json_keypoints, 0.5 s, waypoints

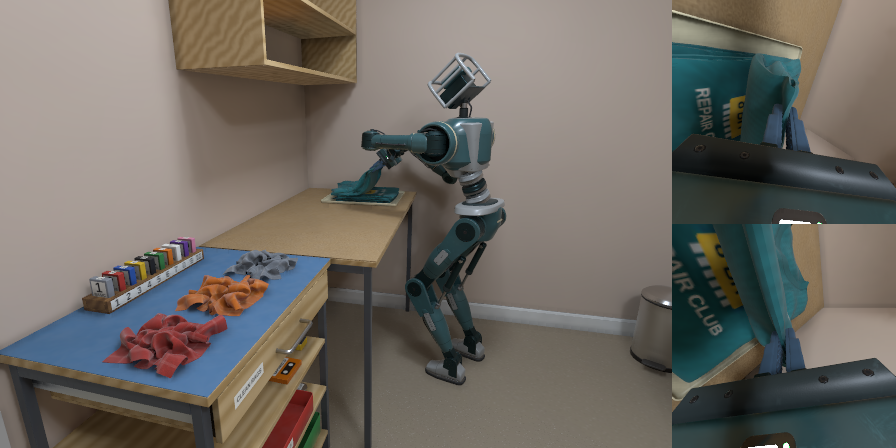R 587 -170 974, 71 28 -64, 60 24 77, 7. L 516 7 981, 72 29 -63, 58 24 78, 7. Base. Camera -753 1828 1303, 62 -74 -27, -77 -64 -2
{"right": {"points": [501.4, -204.1, 1050.9, 578.9, -173.1, 963.6, 594.9, -166.8, 984.2]}, "left": {"points": [429.7, -27.3, 1057.0, 524.3, 10.3, 991.9, 508.3, 3.7, 970.6]}, "base": [0.0, 0.0, 0.000]}

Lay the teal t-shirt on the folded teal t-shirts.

{"right": {"points": [447.3, -225.5, 988.0, 519.9, -196.9, 896.1, 535.2, -190.9, 913.0]}, "left": {"points": [375.8, -48.0, 993.4, 465.3, -12.8, 920.5, 449.4, -19.3, 902.2]}, "base": [-0.1, 0.1, 0.000]}
